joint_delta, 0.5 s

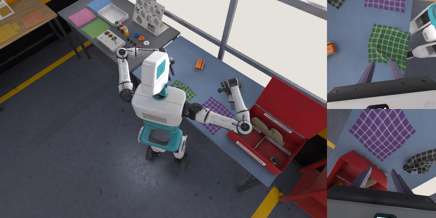R joints 72 103 -57 129 -90 104 -71, 280 -488 188, 3 -24 -97, 100 10 1, 74. L joints 112 28 -110 99 118 -66 -40, 437 44 152, -6 -26 -96, -97 22 0, 50. Torso joints 354. Base. Camera -556 -314 1489, 44 21 -87, 30 -95 -8

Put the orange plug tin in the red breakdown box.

R488291534503430565506500 B500500500
